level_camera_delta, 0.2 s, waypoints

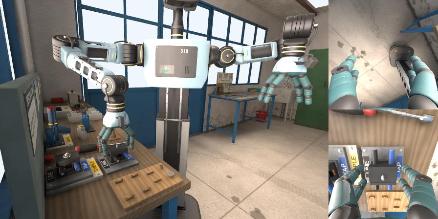R -162 265 542, 0 100 0, 80 0 60, 81, tips 18 -50 134, 19 47 134, -19 46 134, -19 -47 134. L 401 74 537, 0 100 0, -100 0 5, 112, tips 19 66 131, 19 -66 131, -19 -66 131, -19 66 131. Base. Camera 327, 1 22 98, 100 -3 0

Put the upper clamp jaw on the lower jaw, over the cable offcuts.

R500500500500500500529t500486497i500517497m500519497r500483497 L500500500500500500500 B500500500
